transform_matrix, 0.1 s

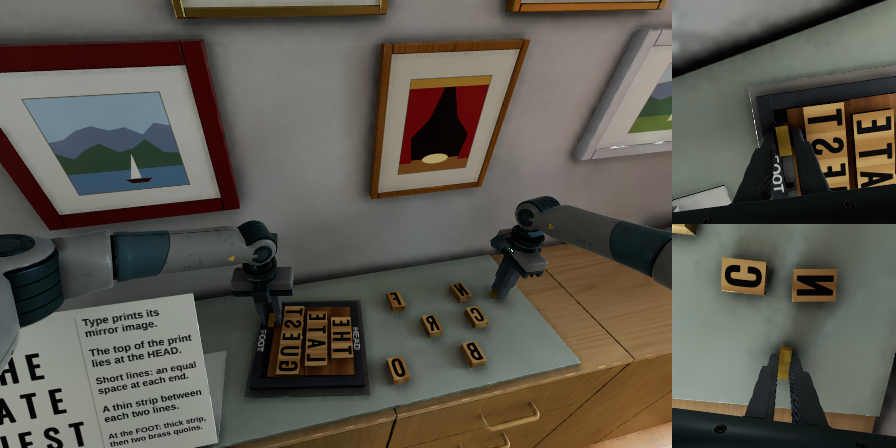R 627 -578 42, 0 0 -100, 100 -4 0, 15. L 658 40 46, 3 0 -100, -18 -98 0, 23. Base. Camera 164 -20 718, 77 -16 -62, -20 -98 0
right matrix: 0.043 0.999 0.004 0.627 0.999 -0.043 0.005 -0.578 0.005 0.004 -1.000 0.042; gripper: 0.015
left matrix: 0.983 -0.179 0.032 0.658 -0.179 -0.984 -0.002 0.040 0.032 -0.003 -0.999 0.046; gripper: 0.023
base: 0.000 0.000 0.000

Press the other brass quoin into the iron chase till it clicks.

right matrix: 0.043 0.999 0.000 0.627 0.999 -0.043 -0.002 -0.579 -0.002 0.000 -1.000 0.042; gripper: 0.009
left matrix: 0.983 -0.179 0.035 0.657 -0.179 -0.984 -0.001 0.039 0.034 -0.005 -0.999 0.046; gripper: 0.030
